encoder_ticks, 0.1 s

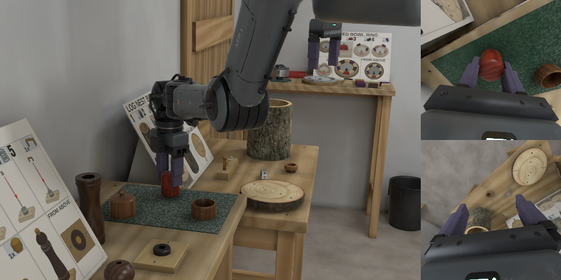R joints -39 117 20 111 -62 11 128, 408 -448 301, 0 0 -100, 0 100 0, 94. L joints 22 -10 -22 63 4 -87 105, 522 37 45, 0 0 -100, -100 9 0, 45. Torso joints 761. Base. Camera -390 854 487, 66 -70 -27, -72 -69 1
1601,3377,2278,3311,1341,2178,3500,94,2300,1936,1801,2760,2094,1060,3239,45,761,0,0,2048

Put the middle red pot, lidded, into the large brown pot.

1601,3377,2278,3312,1341,2178,3500,94,2216,1971,1771,2920,2109,989,3241,35,762,0,0,2048
